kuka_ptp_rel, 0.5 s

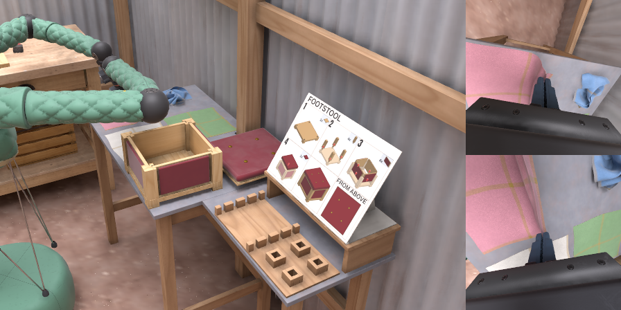R joints 88 27 -95 118 67 -86 3, 673 48 75, 32 0 -95, 95 -1 32, 2. L joints 82 58 -88 126 -114 82 -21, 683 235 76, 31 0 -95, 95 -1 31, 2. Torso joints 592. Base. Camera 44 -1941 1103, 42 74 -53, 87 -49 1

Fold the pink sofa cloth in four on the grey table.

R: PTP_REL {A1 0.60, A2 -1.31, A3 -3.26, A4 8.84, A5 -11.05, A6 -4.32, A7 10.40}
R: GRIP(0.0)
L: PTP_REL {A1 -2.31, A2 4.72, A3 -1.04, A4 10.23, A5 -13.11, A6 -1.69, A7 7.26}
L: GRIP(1.3)
SET_torso({t1 -3.6})
